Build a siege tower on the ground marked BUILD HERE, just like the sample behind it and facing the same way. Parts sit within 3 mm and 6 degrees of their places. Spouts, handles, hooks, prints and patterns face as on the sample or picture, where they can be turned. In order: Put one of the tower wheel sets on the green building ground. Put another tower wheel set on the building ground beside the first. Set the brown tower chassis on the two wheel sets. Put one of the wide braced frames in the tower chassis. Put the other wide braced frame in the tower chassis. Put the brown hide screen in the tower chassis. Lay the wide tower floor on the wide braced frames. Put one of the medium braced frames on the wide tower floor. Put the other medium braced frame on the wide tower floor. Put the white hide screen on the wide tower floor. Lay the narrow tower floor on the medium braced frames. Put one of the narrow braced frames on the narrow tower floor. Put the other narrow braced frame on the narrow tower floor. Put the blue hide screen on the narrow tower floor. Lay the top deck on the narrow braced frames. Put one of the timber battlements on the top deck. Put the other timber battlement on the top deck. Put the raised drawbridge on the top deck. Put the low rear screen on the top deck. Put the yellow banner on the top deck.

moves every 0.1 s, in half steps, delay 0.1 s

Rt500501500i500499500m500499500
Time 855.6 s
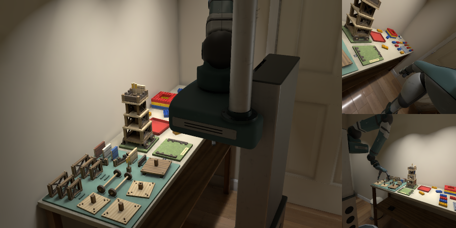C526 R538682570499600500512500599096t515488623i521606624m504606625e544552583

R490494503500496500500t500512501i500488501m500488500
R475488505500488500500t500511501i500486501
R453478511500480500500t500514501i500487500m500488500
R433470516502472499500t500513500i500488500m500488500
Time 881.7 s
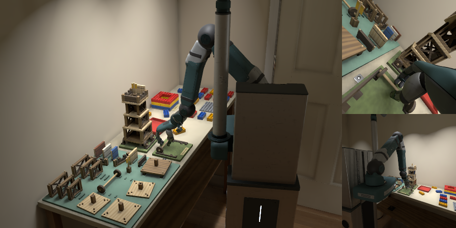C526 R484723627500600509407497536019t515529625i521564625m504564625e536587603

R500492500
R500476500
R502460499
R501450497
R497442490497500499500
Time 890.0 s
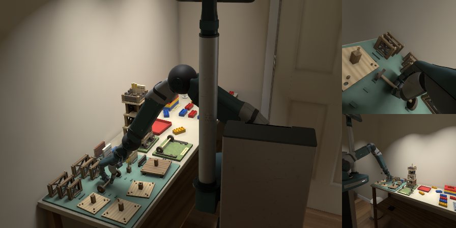C526 R427724555497600499409498542006t515536625i521558625m504557625e506603526

Rt500502499i500499499m500499499
Rt501506498i500497499m500499499
Rt501510496i499496498m500498498
Rt501509497
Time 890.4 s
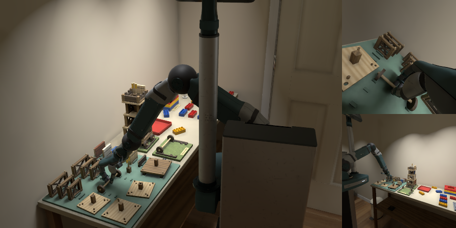C526 R427724555497600499409498542004t515537625i521557625m504557625e506603526

R500488500i499494498m500496498
R502466499i500494498
R507448496
R516436491
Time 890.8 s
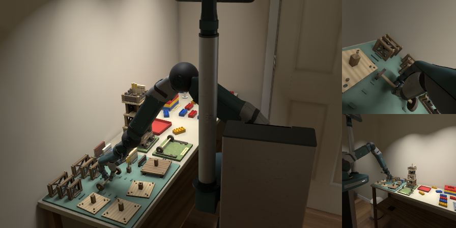C526 R427719555497600499409497542003t515538624i521557625m504556625e508600525

R528440481500498500500
R541454471
R551474465500498500500
R557490462500496500500
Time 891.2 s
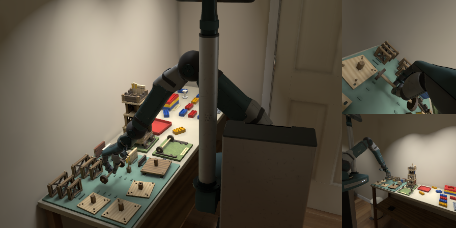C526 R434708550496600499409497542003t515538624i521557625m504556625e515590521

R557502459
R555506459499496498500
R553504455499496498500
R549498453500494500500
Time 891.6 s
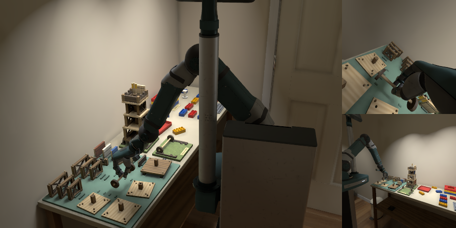C526 R446708542496600499408497539003t515538624i521557625m504556625e520584518

R541488448500492500500
R530478445499490498500
R517472446499490498500
R506470455500490500500
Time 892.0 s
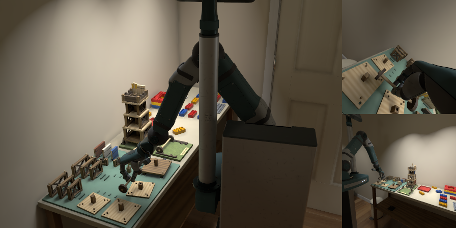C526 R454705531497600499406497534003t515538624i521557625m504556625e526578513

R498476469
R496486486
R497496495499500498500
R499500498
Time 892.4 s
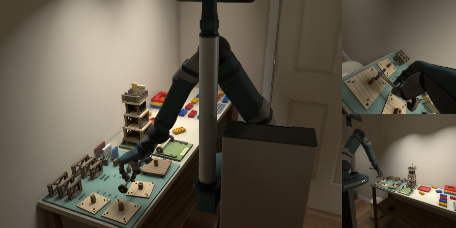C526 R454701526496600499405497530003t515538624i521557625m504556625e530575509

hold
Rt499508497m501497499
hold
B505500499
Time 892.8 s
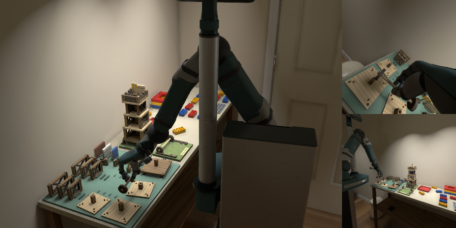C526 R454701526497600498405497530004t515538624i521556625m504557625e530575509

B514500497
B525500496
B535500494
B544500493
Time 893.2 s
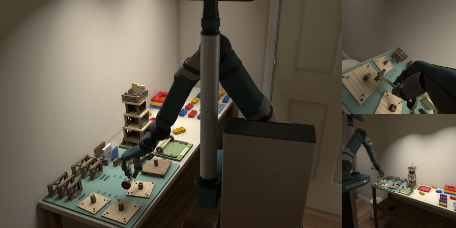C526 R456701534497600499405497531004t514538624i521556625m505557625e531575514

B551500491
B558499490
Rt501508498 B563499489
B567499490
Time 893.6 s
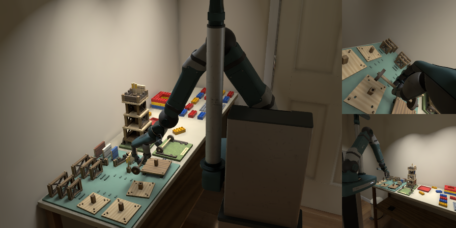C526 R464701559497600499406497534004t515538624i521556625m505557625e538575535

B569499490
B570499489
B569499490
B566499490
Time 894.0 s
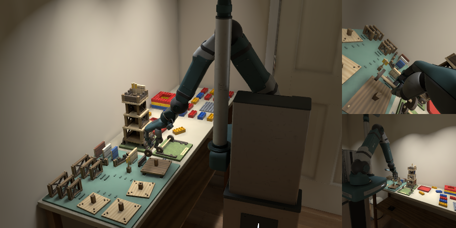C526 R475701590497600499407497537004t515538624i521556625m505557625e548575564

B562500491
B556500492
B549500491
B541500491
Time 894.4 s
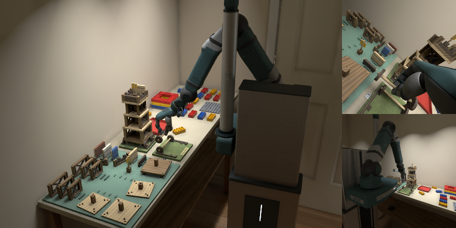C526 R485701617497600499408497539004t515538624i521556625m505557625e558575590

B533500494
B522500496
B512500498
hold
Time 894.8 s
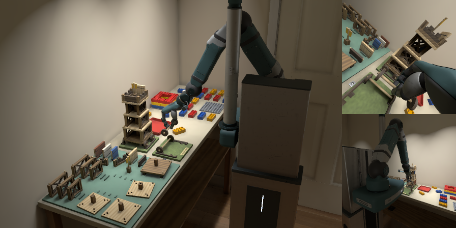C526 R491701630497600499409497540004t515538624i521556625m505557625e564575604

hold
hold
hold
hold
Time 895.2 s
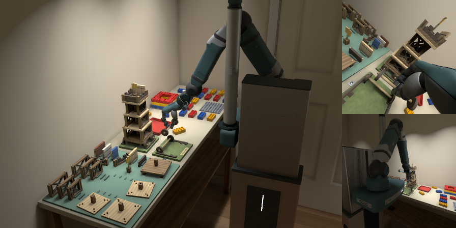C526 R491701630497600499409497540004t515538624i521556625m505557625e564575605

R511512487497500495500
R520526474491502489500
R529538467488502484500
R532542463487502482500
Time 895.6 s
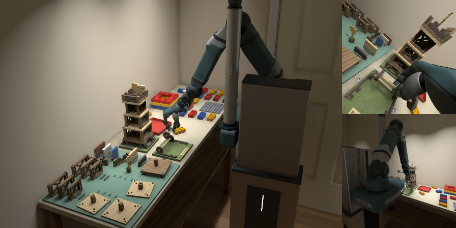C526 R494705627502600495409504541004t515538624i521556625m505557625e563576605

R530546464490502483500
R524548470491502484500
R517548481t502508498
R507542491498500497500
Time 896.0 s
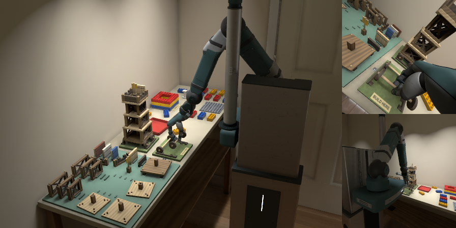C526 R500715620514598488411518541004t515538624i521556625m505557625e558579605

R501526497
hold
hold
hold
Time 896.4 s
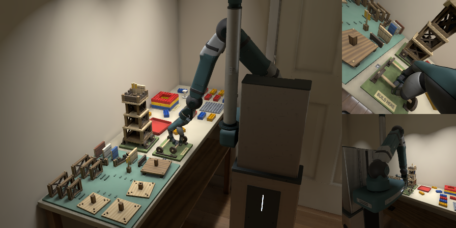C526 R501720619514598487411518541004t516538625i521556625m505556625e554582606

R500502500500498500500
R500504500502496499500
R500506500502496499500
R500508500
R500510500
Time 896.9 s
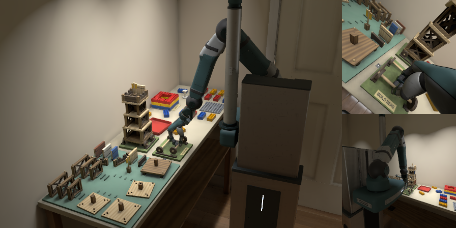C526 R501720619515598488410518540004t516538625i521556625m505556625e554583606

R500510500
R502510499
R502508499
hold
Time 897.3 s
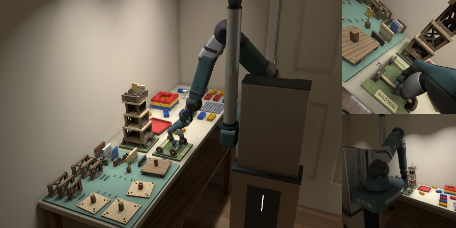C526 R501722619515598488410518539004t516538625i521556625m505556625e552584607

R500502500
hold
R500500500
Rt500506498i500496499m500498499
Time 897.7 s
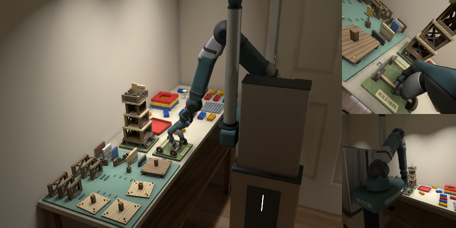C526 R501723619515598488410518539004t516538625i521556625m505556625e551585607

Rt500502500i500499500m500499500
Rt500499500i500501500m500501500
Rt500497500i500503500m500503500
Rt500495500i500505500m500505500
Rt500486499i500514500m500513500
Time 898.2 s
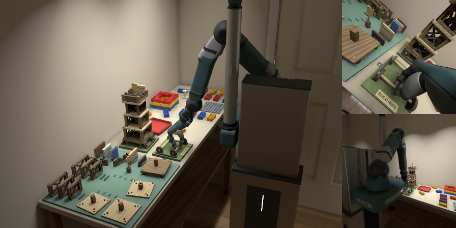C526 R501723619515598488410518539007t515536625i521558626m505558625e551585607

Rt500488500i500511500m500511500
Rt500492500i500507500
Rt500498500
hold
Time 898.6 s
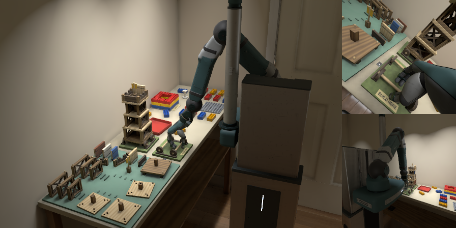C526 R501723619515598488410518539031t515524625i521570626m505570625e551585607

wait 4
R500496500
R500484500
R500472500
R502462499
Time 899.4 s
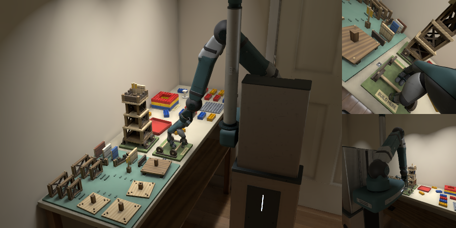C526 R500722619515598488410518539031t515524625i521570626m505570625e552584607

R502458499
R500458500
R500464500
R500478500
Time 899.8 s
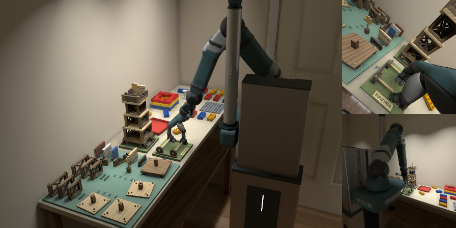C526 R501713619515598489410518539031t515524625i521570626m505570625e559578605

hold
hold
hold
hold
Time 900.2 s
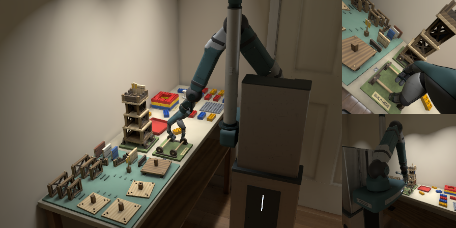C526 R501711619515598488410518539031t515524625i521570626m505570625e561577604

hold
Rt499496501i499505501m500496498
Rt500485502i498517502m500483486
Rt500474501i496528500m501474467
Rt500470498i495528497m501481462
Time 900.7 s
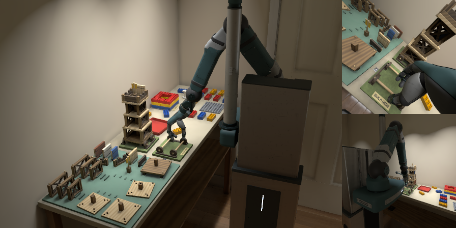C526 R501711619515598488410518539040t515515626i520581628m504558616e561577604

Rt500478496i496519496m501492470
Rm501498481
hold
Rm500499495
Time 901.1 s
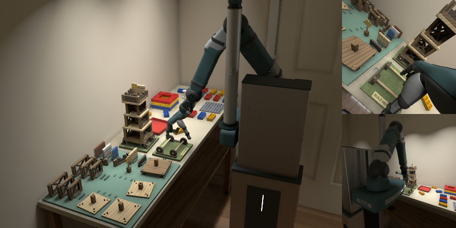C526 R501711619515598488410518539071t515489623i515606624m506544578e561577604

Rt500510502i500494502m500500498
R492494498499506505500t500517502i500488502
R483486494497512511500i500489501
R471478489494518517500t500510500i500489500
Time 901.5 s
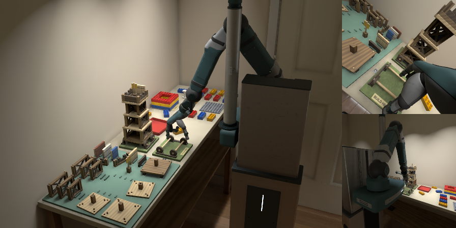C526 R499710619512598487411516542055t515500625i515596626m506543575e561577604

R462472487490522522500t500508499i500490499
R460470487488524523500t500510500i500488500
R460472487488524523500t500511500i500488500
R468478489491518519500t500511500i500487500
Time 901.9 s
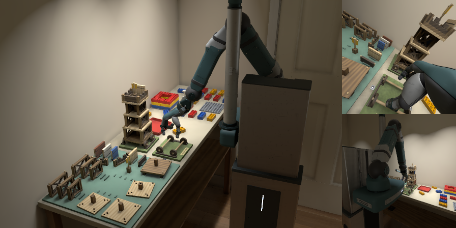C526 R491704616495598479417507555037t515512625i516583625m506543574e562576602

R479484492492512514500t500509500i500488500
R490492494t500508500i500490500
Rt500507500i500495500
R500500500t500504500i499497500
